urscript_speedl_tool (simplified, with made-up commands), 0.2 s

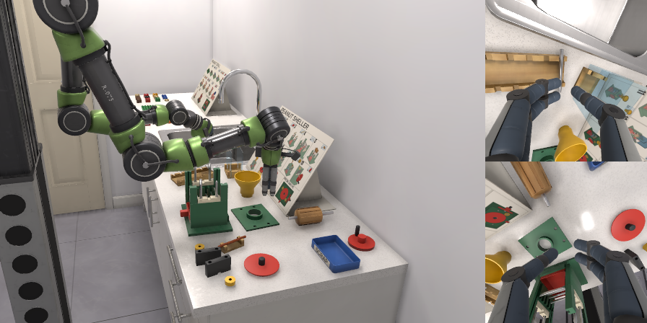R 95 558 1106, 0 100 0, -8 0 -100, 24, tips 0 -21 145, 12 20 147, -12 20 147. L -112 617 1501, 26 95 17, 81 -31 49, 15, tips 0 16 146, 12 -16 146, -12 -16 146. Base. Camera 709, 1 39 92, 100 -3 0

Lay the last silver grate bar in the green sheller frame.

right: speedl(in_tool([0.000, 0.000, 0.000, 0.00, 0.00, 0.00]), a=5)
right: rq_move(206)
right: set_thumb([0.000, 0.000, 0.000])
right: set_index([0.000, 0.000, 0.000])
right: set_middle([0.000, 0.000, 0.000])
left: speedl(in_tool([0.017, -0.003, 0.039, -0.04, 0.00, -0.02]), a=5)
left: rq_move(225)
left: set_thumb([0.000, 0.000, 0.000])
left: set_index([0.000, 0.000, 0.000])
left: set_middle([0.000, 0.000, 0.000])
set_base([0.000, 0.000, 0.00])
